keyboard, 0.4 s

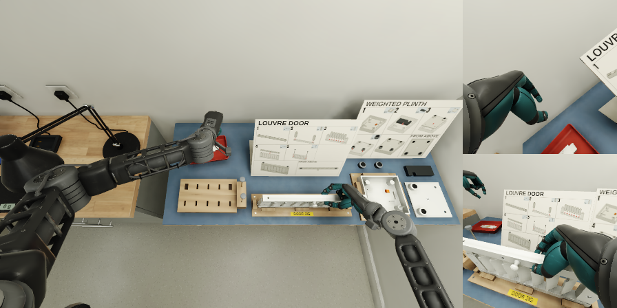R 360 762 144, -56 83 3, 1 -3 100, 18, tips 15 29 124, 24 62 125, 7 62 126, -10 44 56. L -49 690 409, 5 94 33, -16 33 -93, 13, tips 15 -27 124, 15 -67 125, 6 -44 74, -10 -40 66. Base. Head 16 67. Camera 1733, 0 92 39, 100 0 0

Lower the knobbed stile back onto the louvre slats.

R> f2 x15 L> x1
